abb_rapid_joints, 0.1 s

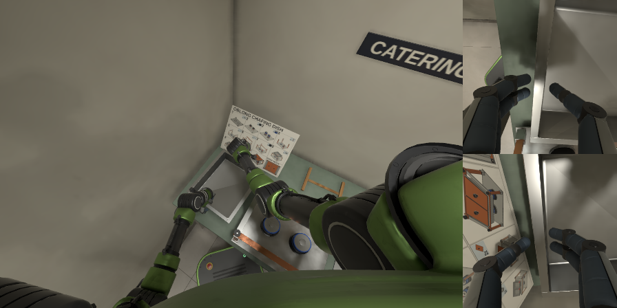R joints -7 21 52 -40 -56 -106, 612 -218 83, 0 0 -100, -64 77 0, 28, tips 0 -23 146, 12 22 147, -12 22 147. L joints -26 -10 91 21 -45 146, 401 31 85, 0 0 -100, 64 -77 0, 27, tips 0 23 146, 12 -21 146, -12 -21 146. Torso joints 835. Base. Camera 101 -18 1026, 51 -13 -85, -25 -97 0
T_ROB_R: MoveAbsJ [-6.6,21.2,52.4,-40.0,-56.3,-105.5], vmax, fine, tool0;
T_ROB_R: g_MoveTo 27.8;
T_ROB_R: Set_thumb [0.0,-23.1,145.7];
T_ROB_R: Set_index [11.5,21.5,146.6];
T_ROB_R: Set_middle [-11.5,22.1,146.6];
T_ROB_L: MoveAbsJ [-26.3,-9.8,90.7,21.4,-45.4,145.8], vmax, fine, tool0;
T_ROB_L: g_MoveTo 27.2;
T_ROB_L: Set_thumb [0.0,22.9,145.6];
T_ROB_L: Set_index [11.5,-21.4,146.2];
T_ROB_L: Set_middle [-11.5,-21.5,146.2];
Set_torso [834.6];
Set_base [0.0,0.0,0.0];

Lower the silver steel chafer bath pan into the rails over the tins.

T_ROB_R: MoveAbsJ [-6.6,21.8,50.0,-40.9,-54.8,-104.0], vmax, fine, tool0;
T_ROB_R: Set_thumb [0.0,-23.3,145.3];
T_ROB_R: Set_index [11.5,21.8,147.0];
T_ROB_R: Set_middle [-11.5,21.8,146.9];
T_ROB_L: MoveAbsJ [-26.2,-9.5,89.0,22.0,-44.0,144.9], vmax, fine, tool0;
T_ROB_L: g_MoveTo 27.6;
T_ROB_L: Set_thumb [0.0,23.6,145.2];
T_ROB_L: Set_index [11.5,-21.7,146.3];
T_ROB_L: Set_middle [-11.5,-21.8,146.3];
Set_base [-0.1,0.1,0.0];
